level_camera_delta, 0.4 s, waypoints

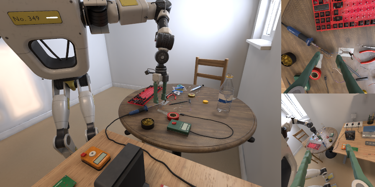R -519 -70 454, 87 47 14, 2 24 -97, 124. L 93 358 744, -6 100 -8, 70 9 71, 58. Camera 415, -3 39 92, 100 7 0

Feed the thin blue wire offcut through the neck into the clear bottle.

R500500500 L509498518504563493480
